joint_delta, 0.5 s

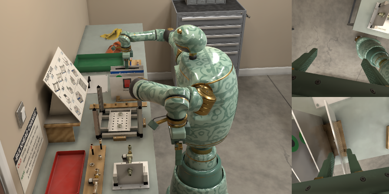R joints 109 86 -102 90 -125 107 -30, 413 -566 160, 1 -3 -100, -1 -100 3, 32. L joints 121 11 63 99 13 135 10, 228 579 386, 0 0 -100, 0 -100 0, 110. Torso joints 313. Base. Camera 361 1513 1187, -3 -85 -52, -100 5 -3

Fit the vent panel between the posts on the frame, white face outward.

R471499492500521451528500 B500500500
